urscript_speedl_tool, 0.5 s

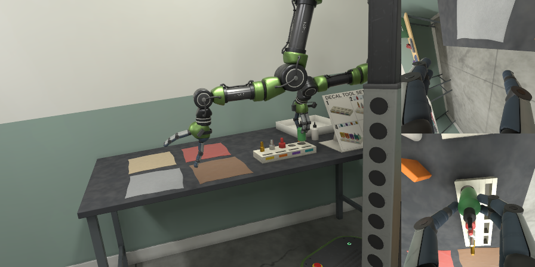R 469 419 1493, 0 100 1, 23 1 -97, 32, tips 0 -25 145, 12 24 146, -12 26 147. L -119 361 1132, -71 70 -5, 70 71 6, 126, tips 0 75 145, 12 -74 147, -12 -74 147. Base. Camera 1331, -3 25 97, 99 12 0

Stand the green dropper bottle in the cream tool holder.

speedl(in_tool([0.004, -0.006, 0.030, -0.02, -0.08, 0.00]), a=5) # right
rq_move(219) # right
set_thumb([0.000, 0.000, 0.000]) # right
set_index([0.000, 0.000, 0.000]) # right
set_middle([0.000, 0.000, 0.000]) # right
speedl(in_tool([0.000, 0.000, 0.000, 0.00, 0.00, 0.00]), a=5) # left
rq_move(0) # left
set_thumb([0.000, 0.000, 0.000]) # left
set_index([0.000, 0.000, 0.000]) # left
set_middle([0.000, 0.000, 0.000]) # left
set_base([0.000, 0.000, 0.000])
